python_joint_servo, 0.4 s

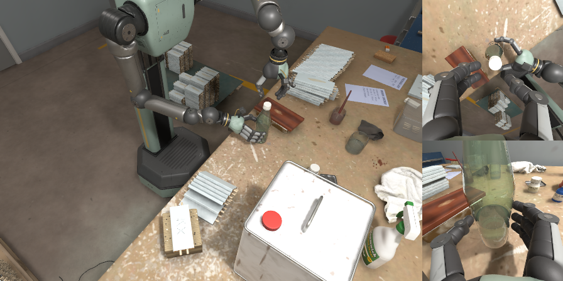R joints -3 -2 -7 102 -24 -25 91, 621 -29 68, 83 49 -27, 51 -86 0, 69, tips 0 -45 145, 23 43 147, 0 42 147, -23 43 147. L joints 117 -7 -124 58 -72 42 -162, 625 -13 263, 0 0 -100, -72 -69 0, 43, tips 0 32 145, 23 -29 146, 0 -29 147, -23 -102 130. Torso joints 761. Camera 910 -822 938, -37 53 -76, 81 58 1
right.servo_j([-0.059, -0.032, -0.130, 1.782, -0.424, -0.433, 1.597])
right.gripper.move(0.069)
right.move_thumb(0.000, -0.045, 0.145)
right.move_index(0.023, 0.043, 0.147)
right.move_middle(0.000, 0.042, 0.147)
right.move_ring(-0.023, 0.043, 0.147)
left.servo_j([2.049, -0.119, -2.168, 1.020, -1.254, 0.737, -2.835])
left.gripper.move(0.043)
left.move_thumb(0.000, 0.032, 0.145)
left.move_index(0.023, -0.029, 0.146)
left.move_middle(0.000, -0.029, 0.147)
left.move_ring(-0.023, -0.102, 0.130)
torso.move(0.761)

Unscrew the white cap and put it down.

right.servo_j([-0.059, -0.032, -0.130, 1.782, -0.425, -0.434, 1.597])
right.gripper.move(0.046)
right.move_thumb(0.000, -0.037, 0.145)
right.move_index(0.023, 0.031, 0.147)
right.move_middle(0.000, 0.037, 0.147)
right.move_ring(-0.023, 0.030, 0.147)
left.servo_j([2.004, -0.110, -2.155, 1.058, -1.220, 0.668, -2.788])
left.move_index(0.023, -0.029, 0.147)
left.move_ring(-0.023, -0.103, 0.129)
